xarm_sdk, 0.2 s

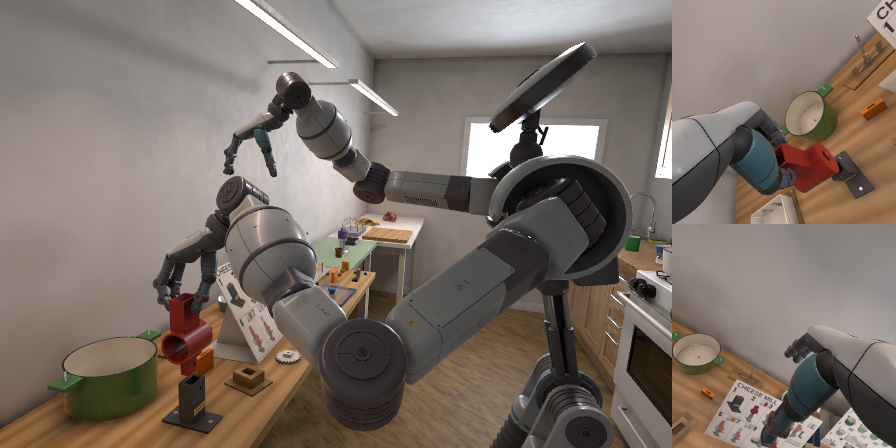R 777 -7 1402, 0 1 -100, 100 0 0, 119, tips 21 -14 152, 30 130 154, 6 130 155. L 741 345 1131, -2 30 -95, -100 0 2, 30, tips 21 -30 153, 29 -80 155, 6 -81 154. Base. Camera 217 1044 1453, 27 -95 -17, -96 -28 4
right.set_servo_cartesian([776.8, -7.5, 1401.7, 179.9, -0.3, 90.0])
right.set_gripper_position(850)
right.move_thumb(21.3, -13.6, 151.9)
right.move_index(30.0, 129.6, 153.6)
right.move_middle(5.7, 130.3, 154.5)
left.set_servo_cartesian([740.9, 345.2, 1131.2, 178.6, 17.7, -90.3])
left.set_gripper_position(214)
left.move_thumb(21.0, -30.3, 153.2)
left.move_index(29.2, -80.3, 154.8)
left.move_middle(6.2, -81.2, 154.2)
base.move(0.0, 0.0, 0.0)

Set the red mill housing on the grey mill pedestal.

right.set_servo_cartesian([776.7, -7.8, 1401.4, 179.9, -0.3, 90.0])
left.set_servo_cartesian([739.8, 342.2, 1130.0, 178.6, 17.7, -90.4])
left.set_gripper_position(110)
left.move_thumb(22.8, -60.3, 144.3)
left.move_index(29.3, -59.9, 148.2)
left.move_middle(6.1, -72.0, 150.8)
base.move(0.1, 0.1, 0.0)
